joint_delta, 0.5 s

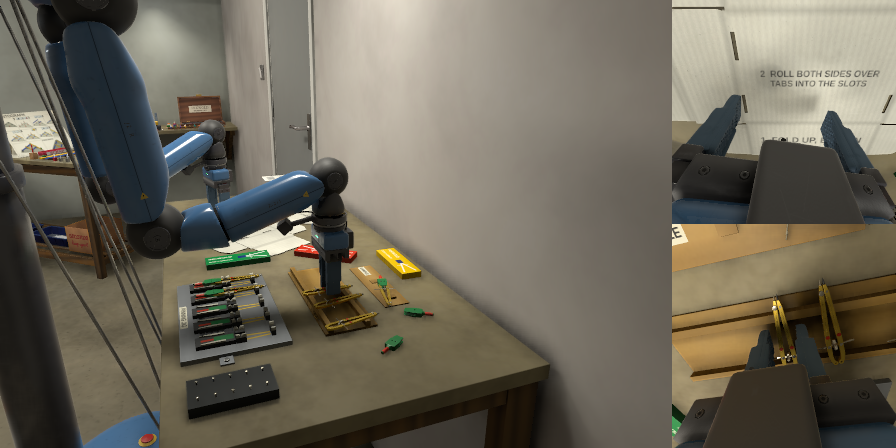R joints 13 0 108 0 -108 2, 422 -293 28, 0 0 -100, -25 -97 0, 28. L joints 13 -2 116 0 -114 -13, 400 287 57, 0 0 -100, 0 -100 0, 94. Torso joints 686. Base. Camera -37 -1020 441, 52 80 -31, 83 -55 -2

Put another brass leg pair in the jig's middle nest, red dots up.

R498498502497504501482 B500500500
